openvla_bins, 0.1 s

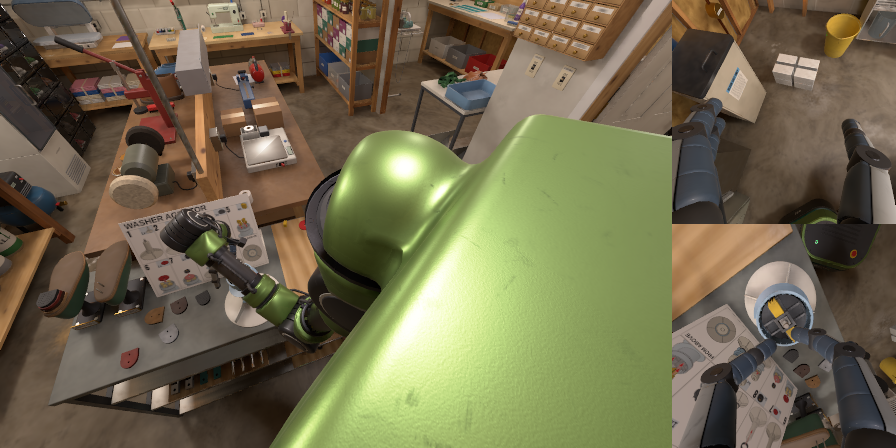R -318 118 769, 2 69 72, -10 72 -68, 45, tips 0 -17 145, 12 16 147, -12 74 147. L -446 966 217, -48 84 26, -55 -51 66, 126, tips 0 75 145, 12 -74 147, -12 -74 147. Base. Head -66 50. Camera 909, 0 -64 -76

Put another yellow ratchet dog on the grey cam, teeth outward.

143 116 137 129 132 133 91 128 128 128 128 128 128 128 128 128 128 128 128 128 128 128 255 128 128 128 128 128 128 128 128 128 128 128 128 128 128
